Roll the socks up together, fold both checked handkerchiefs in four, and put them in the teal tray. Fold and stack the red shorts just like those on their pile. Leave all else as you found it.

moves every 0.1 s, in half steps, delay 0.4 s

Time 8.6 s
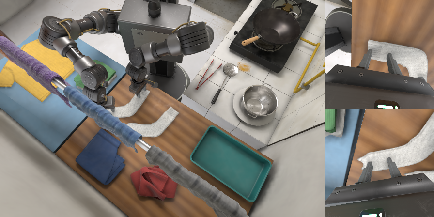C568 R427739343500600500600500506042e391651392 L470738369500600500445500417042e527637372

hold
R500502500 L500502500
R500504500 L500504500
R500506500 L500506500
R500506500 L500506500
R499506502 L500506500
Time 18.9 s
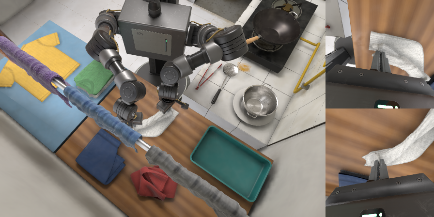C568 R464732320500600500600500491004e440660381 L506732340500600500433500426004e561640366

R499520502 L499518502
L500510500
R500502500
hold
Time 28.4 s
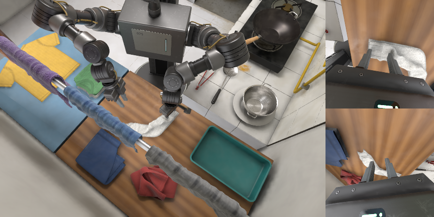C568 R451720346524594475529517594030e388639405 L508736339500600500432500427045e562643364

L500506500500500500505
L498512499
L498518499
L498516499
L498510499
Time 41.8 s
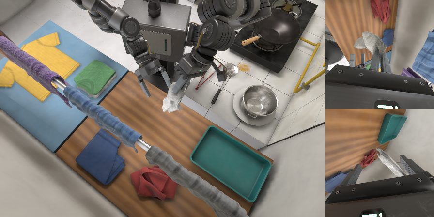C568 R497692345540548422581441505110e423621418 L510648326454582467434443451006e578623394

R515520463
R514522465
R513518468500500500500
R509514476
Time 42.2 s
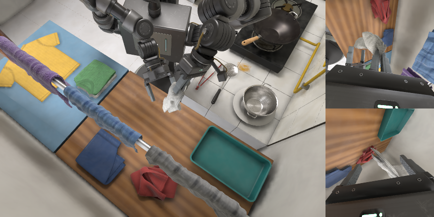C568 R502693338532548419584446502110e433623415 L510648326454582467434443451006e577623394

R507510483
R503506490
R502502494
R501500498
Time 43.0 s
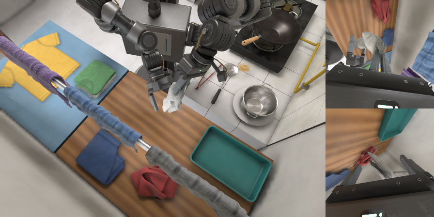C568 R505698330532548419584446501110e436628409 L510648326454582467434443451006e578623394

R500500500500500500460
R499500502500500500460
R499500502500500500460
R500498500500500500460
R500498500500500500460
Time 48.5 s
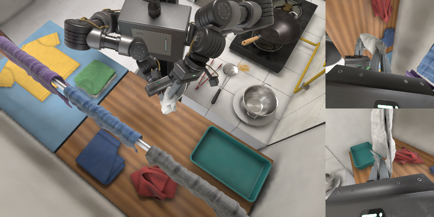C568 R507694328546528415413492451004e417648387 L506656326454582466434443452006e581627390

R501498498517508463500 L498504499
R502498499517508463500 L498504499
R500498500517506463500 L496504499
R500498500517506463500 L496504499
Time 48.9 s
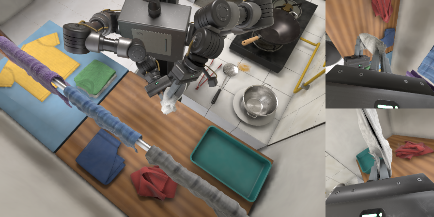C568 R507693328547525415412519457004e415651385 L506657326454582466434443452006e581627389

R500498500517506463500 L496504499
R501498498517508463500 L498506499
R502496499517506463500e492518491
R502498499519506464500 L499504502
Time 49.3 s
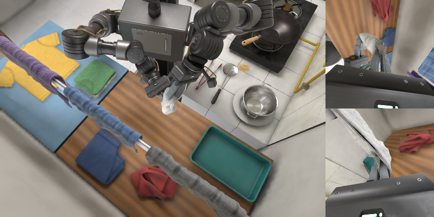C568 R507692328549522416419548465004e411657382 L505658326454582466434443452006e581628388

R500496500519506464500 L498504501
R500496500517506463500 L498504499
R500496500517504463500 L498504499
R501498498516504465500 L498504499
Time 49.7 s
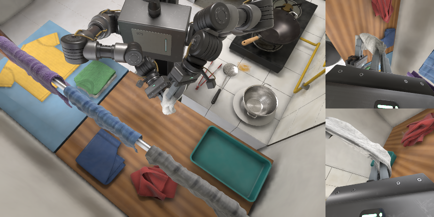C568 R507692327550520416431567474004e410660380 L505659325454582466434443452006e582628388

R501498498515504469500
R500500500510504478500 L500502500
R500498500506502487500
hold
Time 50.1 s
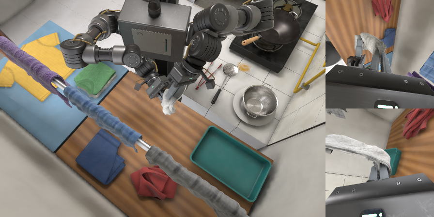C568 R507691327552517416451586487004e407666378 L504660325454582466434443452006e582628387

hold
hold
hold
hold
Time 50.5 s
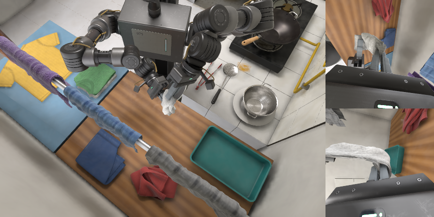C568 R507691327552515416461592492004e407669377 L504660325454582466434443452006e582629387

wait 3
R500496500 L500494500
R500484500e502480501 L500482500e499480504
R499466502e502462501 L500466500e501462504
R501450502e502448501 L499450502e499450504
R501442502e501446502 L499440504e495448503
R500446500e499450502 L499446502e496450501
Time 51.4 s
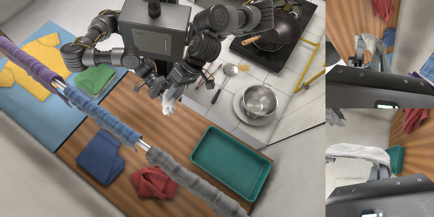C568 R507690327552515416461592492004e407668377 L504659325454582466434443452006e582628388

R498450499e500452500 L498450499e498452501
R500454500e500456500 L498454499e500454500
R500454500e500454500 L500454500e500454500
R500454500e500454500 L500454500e501454498
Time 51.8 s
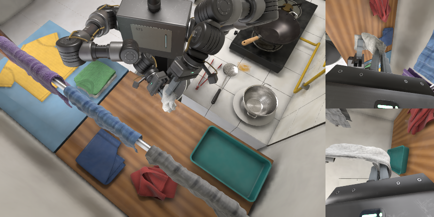C568 R507680327552515416461592492004e407657377 L504648325454582466434443452006e581617388

R499458502e500456500 L500458500e502456499
R499468502e499464496 L500466500e507460496
R500484500e499480496 Le507476496
hold
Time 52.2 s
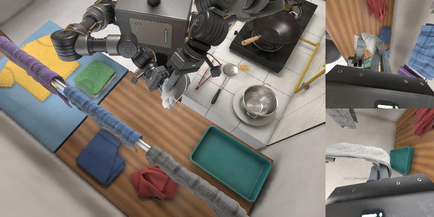C568 R507670327552515416460592492004e407648377 L504640325454582466434443452006e581608389

hold
hold
hold
hold
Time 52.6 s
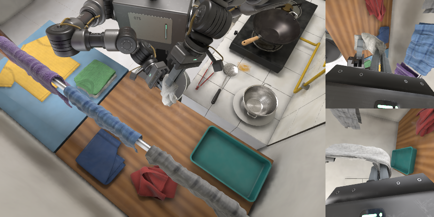C568 R507666327552515416460591492004e407643377 L504635325454582466434443452006e582603388

hold
hold
R500498500501500496500
R499498502504500493500
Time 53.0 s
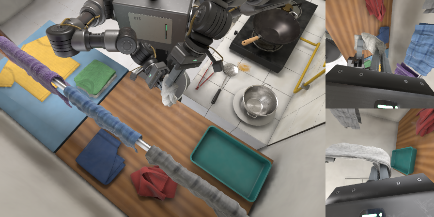C568 R507666327552515416460592492004e407644377 L504635325454582466434443452006e582603388

R500496500508502486500 L498498501
R500494500513502477500 L498498501
R501494498515504469500 L497498503
R501494498518504466500
R501494498519504464500 L497498503
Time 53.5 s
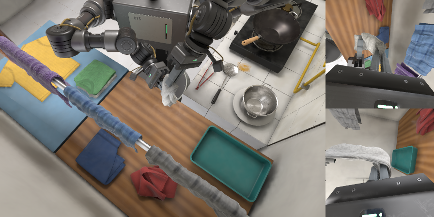C568 R507666327553515416465593494004e407644377 L504635325454582466434443452006e582603388

R500492500519502464500
R500492500519502462500 L497500503
R499492498519502464500e491526493 L495500503
R499492498519502464500
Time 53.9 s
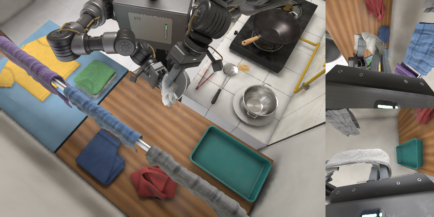C568 R507665326554513417486599506004e405649375 L504635326454582466434443452006e582603388

R501492498519502464500 L498498501
R502494501521502464500 L498500501
R502494501521502464500 L495500503
R502492501521500464500
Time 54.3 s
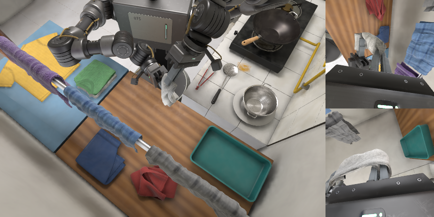C568 R507663326555510417510598519004e403655374 L503635326454582466434443452006e582603388

R500494500519500464500 L497498503
R499492498519500464500 L496498501
R500494500521502464500e499530498 L496500501
R501492498521500464500 L496500501
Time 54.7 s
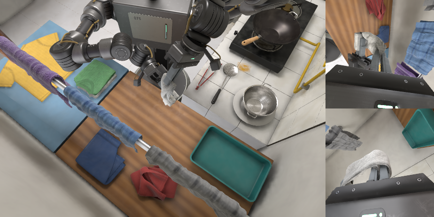C568 R508662326556508418534589531004e403662372 L503635327454582466434443452006e582603388

R502492501521500464500
R502494501521500464500 L498500501
R500494500521498464500
R500494500521498464500e499532498 L498500501
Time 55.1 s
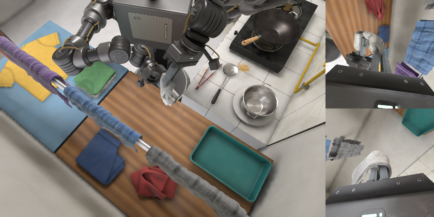C568 R508661326558505418554573542004e402668371 L502635327454582466434443452006e581603388

R501492498522500465500 L498500501
R502492501522500465500
R500494500522500465500 L498500501
R501494498522500467500 L498500499
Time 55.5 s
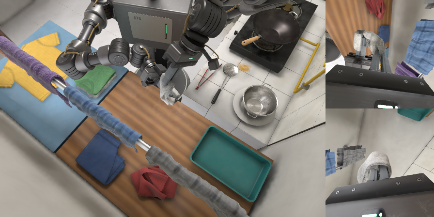C568 R508660326559502419569552551004e402675371 L501636327454582466434443452006e581603388

R501494498524500467500
R500494500524500467500 L499500498
R500496500524500465500e511526499
R500494500524500465500
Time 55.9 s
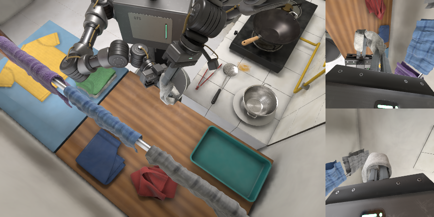C568 R508658325559500419578526557004e404681370 L501636327454582466434443452006e581603387

R501494498524500465500 L500500500
R501494498524500467500 L500502500
R501496498524500467500 L501502498
R500494500526500468500
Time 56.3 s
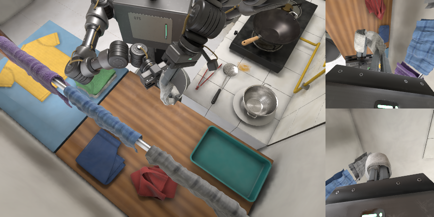C568 R508657325559500419581499559004e407686370 L501636327454582466434443452006e581603387

R500494500526500466500e519520499 L501502498
R500494500524500465500 L500502500
R501494498524500465500 L500502500
R501494498524500467500
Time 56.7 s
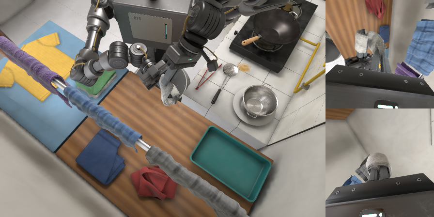C568 R508656325559500419577471557004e411691370 L501636326454582466434443452006e581603387

R501494498524500467500 L501502498
R500494500524500467500
R500494500526500466500e523520500 L500502500
R500494500526500468500 L500502500
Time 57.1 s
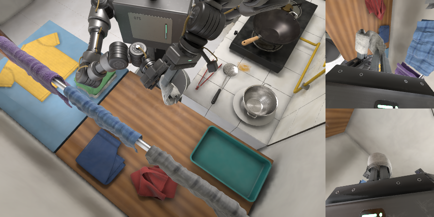C568 R508655325559500420568446550004e415695370 L501637326454582466434443452006e581603387

R500494500524500467500 L500502500
R501494498524500467500 L501502498
R501496498524500465500 L501502498
R501494498524500465500 L501502498
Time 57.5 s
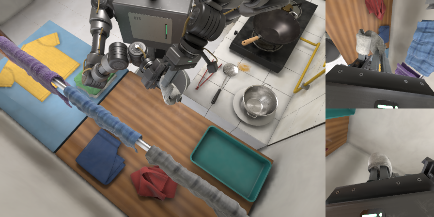C568 R508654324559500420553425539004e419699370 L501638326454582466434443452006e581604386

R500494500524500465500e525514507 L500502500
R500494500526500468500 L500502500
R500496500526500468500 L500504500
R500496500524500467500 L500504500
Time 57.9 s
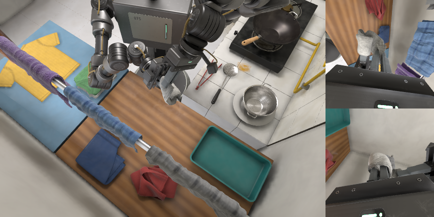C568 R508653324560500420534410525004e425704371 L501638325454582466434443452006e581604386

R500494500524500467500 L500504500
R499494502524500467500
R499494502524500467500 L499502502
R500496500523502469500 L499502502
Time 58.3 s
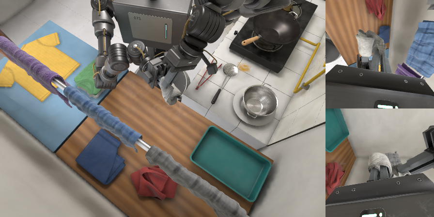C568 R508652324560500420513401509004e430706373 L501639325454582466434443452006e582604386

R500496500520502472500e544520514
R500498500514500481500 L500502500
R498500499510500488500e528514510
hold
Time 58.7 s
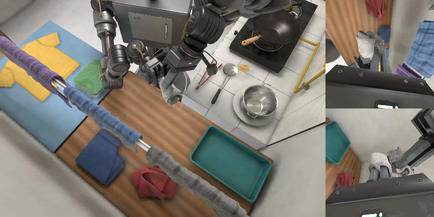C568 R508651324560500420491401493004e437710374 L501640325454582466434443452006e582605385

hold
hold
hold
hold
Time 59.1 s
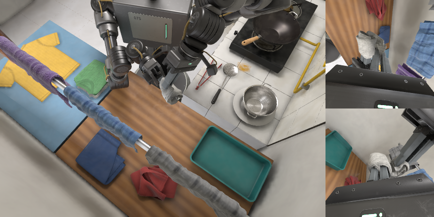C568 R508651324559500420482403486004e443712376 L501640325454582466434443452006e582605385

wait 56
L504500501502500501500
L509500505503500497500
L517500507506500493500
L521498508507500491500
L522500510507500491500
L524504511
L524506511503500497500
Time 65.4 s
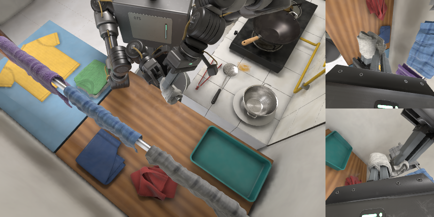C568 R508651324559500420482403486004e443712376 L502640326454583467434444451006e582605385

L522508510
R500500500 L518506509
R498500499501500498500 L512504508
hold
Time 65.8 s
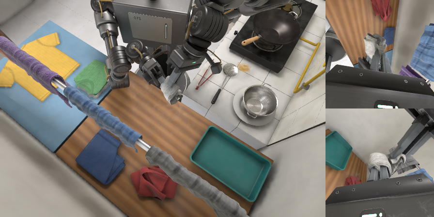C568 R508651324559500420482403487004e443712376 L507641328459586470431449449006e582603387

hold
hold
hold
hold
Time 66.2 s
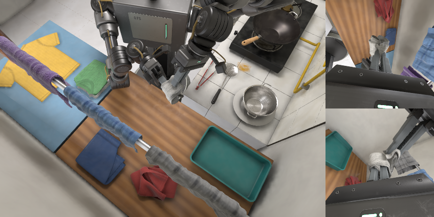C568 R509651324560500420483402487004e443712376 L509642329459586470431450449006e585604388

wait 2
L500500500
L499502498
L497502497
L497502497
L496502499
hold
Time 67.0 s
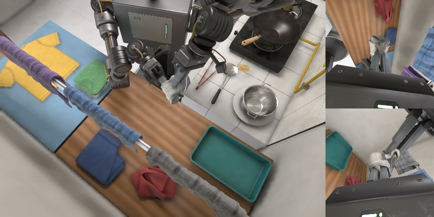C568 R509651324560500420483402487004e443712376 L509642329459586470431450449006e585604388

hold
hold
L500500500500500500523
hold
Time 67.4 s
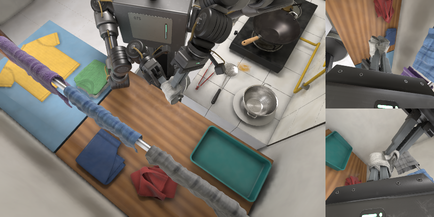C568 R509651324560500420482403487004e443712376 L509643328459586470431450448006e584604387

hold
hold
L499498502
hold
hold
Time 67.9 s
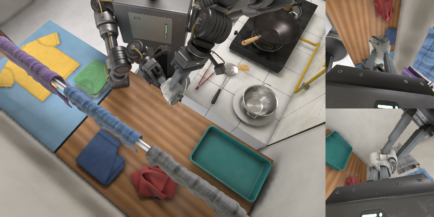C568 R508651324559500420482403486004e443712376 L509643328459586470431450448029e584604387

L501500502
L503500503
L507498504
L510494507
L514494508
L516494509497500503500
